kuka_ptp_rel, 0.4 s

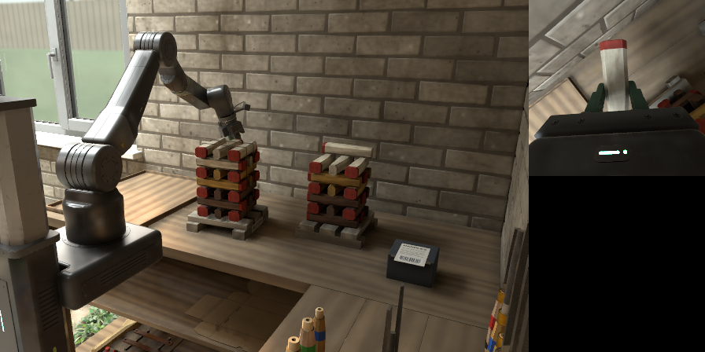R joints -10 57 56 -16 52 47, 783 11 212, 30 -17 -94, -48 -87 0, 39. Torso joints 518. Base. Camera -689 -893 625, 84 45 -29, 48 -88 1

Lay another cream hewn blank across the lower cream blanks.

PTP_REL {A1 6.42, A2 -3.10, A3 -0.81, A4 -0.17, A5 4.83, A6 3.60}
GRIP(26.2)
